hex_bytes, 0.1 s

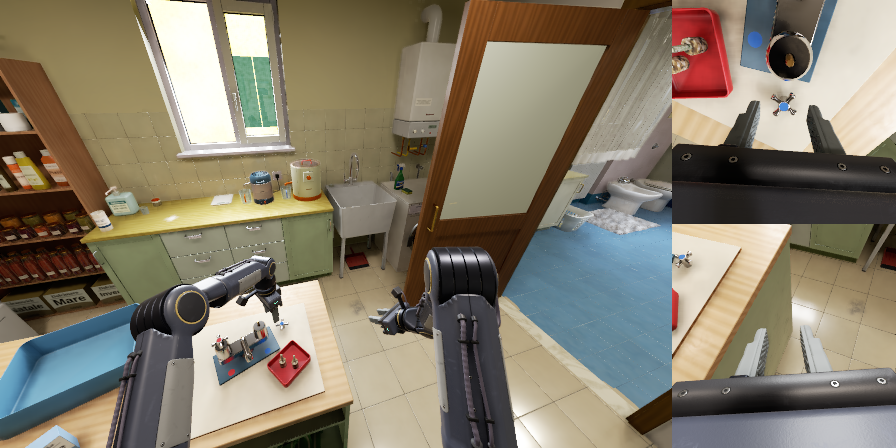R 144 683 521, -51 64 58, 75 0 66, 34. L -236 702 543, 0 100 -1, -70 1 71, 50. Base. Camera 822, 0 51 86, 100 0 0

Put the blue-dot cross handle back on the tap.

800800800800800800B0E7947FB8738098097688C0800800800
